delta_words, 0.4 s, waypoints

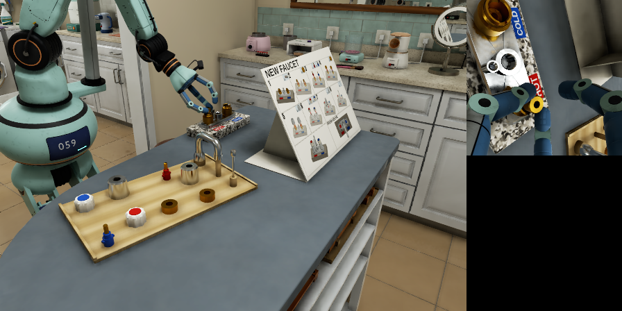R -79 353 1065, 70 68 -22, 8 -38 -92, 25, tips 0 -18 149, 22 13 146, -17 8 147. Camera 1292, 0 45 89, 100 0 0

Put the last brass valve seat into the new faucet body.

R left 1 down 7 near 1 close 15t500503499i500500500m503496498
